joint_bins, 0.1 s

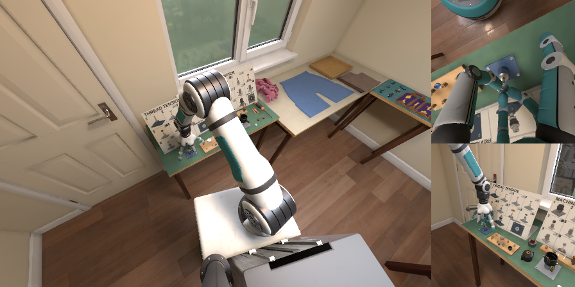R joints -23 48 101 0 31 -6, 553 207 69, 0 0 -100, 88 48 0, 15, tips 0 -15 132, 93 -30 143, 9 13 132, -9 13 132, -93 -30 143. Torso joints 772. Camera 11 171 906, 53 -14 -84, -24 -97 0

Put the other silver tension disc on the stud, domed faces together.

128 129 128 128 127 128 1 128 128 128 128 128 128 128 128 128 128 128 128 128 128 128 128
